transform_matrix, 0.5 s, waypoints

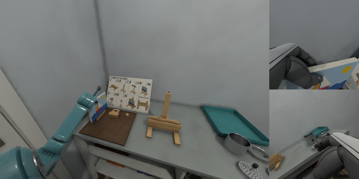R 412 -289 84, 34 90 -27, 94 -32 9, 96, tips 15 -12 123, 21 106 124, 4 106 125. L 441 621 166, 66 25 -71, 36 -93 0, 11, tips 15 -33 124, 20 -58 125, 4 -59 126. Base. Head 38 26. Camera 187 57 535, 71 55 -44, 61 -79 0
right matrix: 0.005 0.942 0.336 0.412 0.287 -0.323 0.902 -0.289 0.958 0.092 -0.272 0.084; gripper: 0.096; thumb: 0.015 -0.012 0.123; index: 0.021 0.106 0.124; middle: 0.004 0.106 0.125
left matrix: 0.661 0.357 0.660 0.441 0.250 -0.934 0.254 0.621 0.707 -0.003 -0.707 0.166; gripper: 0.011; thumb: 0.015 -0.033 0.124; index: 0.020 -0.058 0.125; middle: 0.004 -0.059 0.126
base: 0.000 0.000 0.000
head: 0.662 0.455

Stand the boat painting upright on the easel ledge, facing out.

right matrix: 0.005 0.942 0.336 0.412 0.286 -0.323 0.902 -0.289 0.958 0.092 -0.271 0.084
left matrix: 0.704 -0.226 0.673 0.506 -0.156 -0.974 -0.163 0.449 0.693 0.010 -0.721 0.242; gripper: 0.000; thumb: 0.017 -0.054 0.117; index: 0.020 -0.045 0.120; middle: 0.004 -0.051 0.122
head: 0.660 0.457
